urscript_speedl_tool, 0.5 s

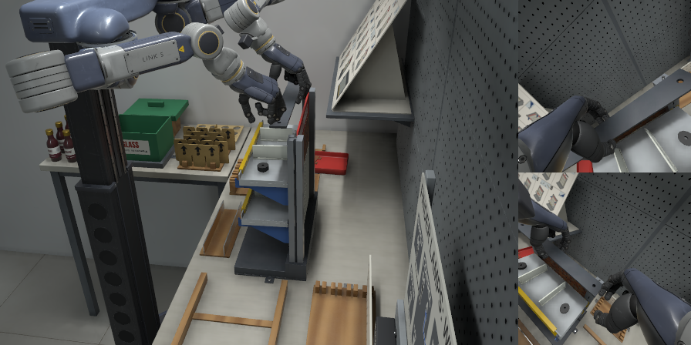R -12 457 1053, -2 97 25, 100 0 8, 26, tips 15 26 124, 24 67 125, 6 67 125, -10 40 67, -21 39 60. L 58 488 1243, 1 100 0, -98 1 18, 35, tips 15 -23 124, 24 -73 125, 7 -73 125, -10 -43 56, -22 -42 51. Base. Camera 912, -2 50 87, 100 4 0

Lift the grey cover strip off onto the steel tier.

speedl(in_tool([0.003, 0.002, 0.001, 0.00, 0.00, 0.00]), a=5) # right
rq_move(186) # right
set_thumb([0.000, 0.000, 0.000]) # right
set_index([0.000, 0.000, 0.000]) # right
set_middle([0.000, 0.000, 0.000]) # right
set_ring([0.000, 0.000, 0.000]) # right
set_little([0.000, 0.000, 0.000]) # right
speedl(in_tool([0.002, 0.088, 0.139, 0.04, 0.00, 0.00]), a=5) # left
rq_move(202) # left
set_thumb([0.000, 0.008, 0.002]) # left
set_index([0.000, -0.002, 0.002]) # left
set_middle([0.000, -0.006, 0.000]) # left
set_ring([0.000, 0.000, 0.000]) # left
set_little([0.000, 0.000, 0.000]) # left
set_base([0.000, 0.000, 0.000])
